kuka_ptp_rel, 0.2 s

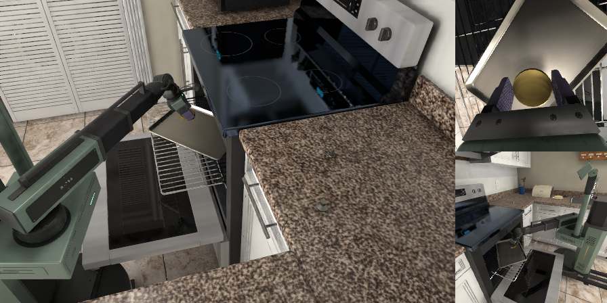R joints -64 136 136 -23 -72 52, 433 624 110, 47 12 -87, 26 -97 1, 68. Torso joints 388. Base. Camera 597 -641 1054, 0 73 -68, 100 0 0

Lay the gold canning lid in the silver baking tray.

GRIP(58.3)
SET_torso({t1 -20.1})
